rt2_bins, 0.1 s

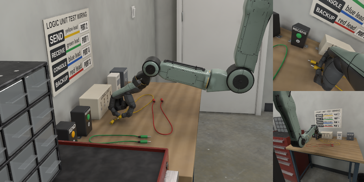R 558 230 879, -2 16 -99, 99 11 0, 0, tips 22 44 128, 24 68 130, 8 54 76, -14 51 68. Base. Camera -229 1215 1438, 55 -77 -33, -82 -57 -4

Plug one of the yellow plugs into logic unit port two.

0 128 125 128 126 129 116 255 129 132 125 129 125 126 128 128 128 128 128 128 128 128 128
